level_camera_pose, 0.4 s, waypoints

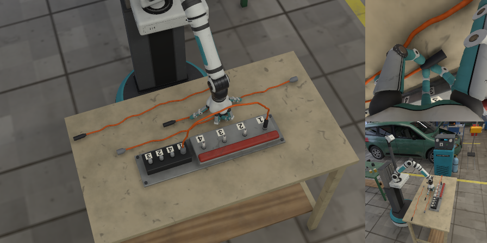R 79 1817 1192, 3 100 1, 36 0 -93, 16, tips 0 -17 133, 113 -37 129, 10 14 132, -8 11 134, -113 -37 129. Base. Camera 2618, -4 84 54, 100 4 0
R520954548503600501536500407016t500500500i500500500m500500500r500500500l500500500 B500500500

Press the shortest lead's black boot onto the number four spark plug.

R520954548503600501536500407000t500510495i491503508m495493496r503496495l508503507
